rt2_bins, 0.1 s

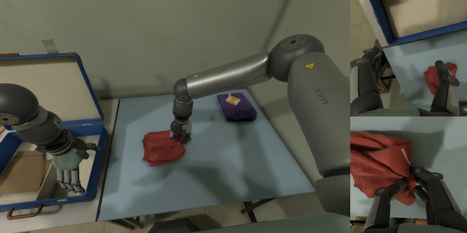R 519 -78 811, -1 3 -100, 9 -100 -3, 1, tips 0 -5 141, 23 4 144, 0 14 147, -23 2 143. L 369 266 931, 0 0 -100, 95 -30 0, 122, tips 0 71 145, 23 -69 147, 0 -69 147, -23 -69 147. Base. Head -7 49. Camera 133 -8 1431, 65 -8 -75, -12 -99 0

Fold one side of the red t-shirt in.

0 128 129 132 127 128 128 255 128 128 128 128 128 128 128 128 128 128 128 128 128 128 128 128 128 128 7 128 128 128 128 128 128 128 128 128 128 128 128 128 128 128 128 128
